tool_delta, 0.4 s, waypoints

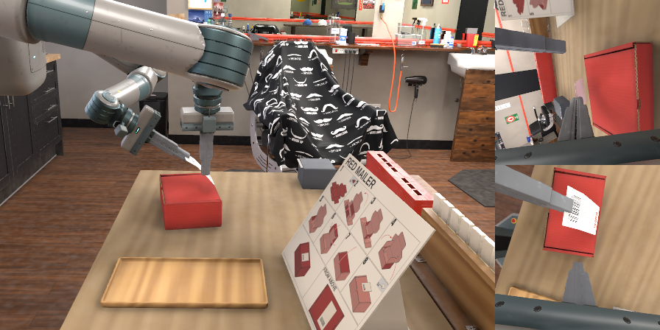R -96 417 1242, -3 99 14, 98 0 22, 0. L -164 415 1350, 82 55 19, -54 84 -12, 0. Base. Camera 594, 1 31 95, 100 -3 0

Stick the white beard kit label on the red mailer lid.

R501500501500501501500 L506515495500500499499 B500501500
